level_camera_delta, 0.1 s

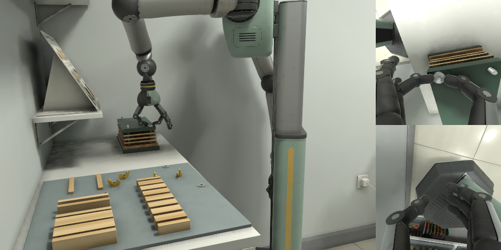R 422 724 1534, -1 100 0, 56 1 -83, 31, tips 0 -25 145, 23 23 146, 0 24 147, -23 23 146. L -159 274 1302, 1 100 0, -100 1 -4, 16, tips 0 19 129, 23 -78 145, 0 -15 130, -23 -79 145. Base. Camera 1236, -1 21 98, 100 3 0

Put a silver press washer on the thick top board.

R500500500500500500499t500500500i500500501m500499500r500500500 L500500500500500500485t500496498i500499500m500506497r500500500 B500500500
